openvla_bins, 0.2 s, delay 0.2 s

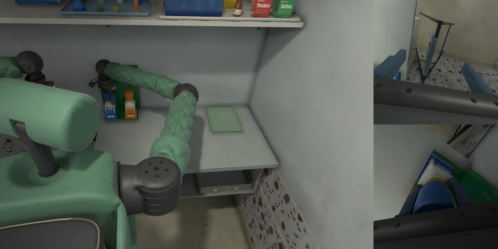R -451 -140 1444, -6 78 62, -79 -41 45, 54. L -587 -63 1035, -6 78 63, -98 8 -19, 110. Camera 957, 6 -77 -63

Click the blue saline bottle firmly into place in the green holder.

130 104 104 128 121 123 125 128 128 126 128 128 128 255
